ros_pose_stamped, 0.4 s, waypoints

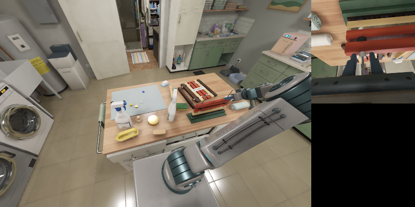R 388 -513 192, 60 1 -80, -2 100 0, 29. Base. Head -14 48. Camera 1 130 725, 65 -16 -74, -24 -97 0
pose: {position: {x: 0.3880, y: -0.5134, z: 0.1918}, orientation: {x: -0.008, y: 0.949, z: 0.004, w: 0.314}}
gripper: {position: 0.0290}
base: {forward: 0.0000, left: 0.0000, turn_left: 0.000}
head: {pan: -0.245, tilt: 0.838}

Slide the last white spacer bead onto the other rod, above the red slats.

pose: {position: {x: 0.3861, y: -0.3818, z: 0.2834}, orientation: {x: 0.149, y: 0.978, z: -0.019, w: 0.143}}
